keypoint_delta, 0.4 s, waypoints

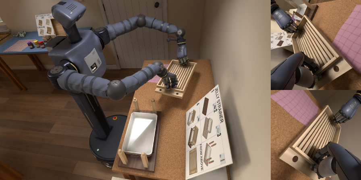R 103 778 800, 15 93 -33, 52 21 83, 3, tips 16 37 124, 22 55 126, 5 55 126, -12 54 122, -28 51 109. L 248 778 1067, 36 93 5, 41 -20 89, 4, tips 16 -37 124, 22 -56 126, 4 -56 125, -13 -56 122, -28 -53 110. Base. Camera 917, -11 68 72, 99 16 0

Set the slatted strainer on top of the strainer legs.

R460430436507501506501499499t502521492i498489495m500495498r500496498l500500500 L450430441497501503502500510t500483494i498512495m500505498r500503499l500500500 B500500500
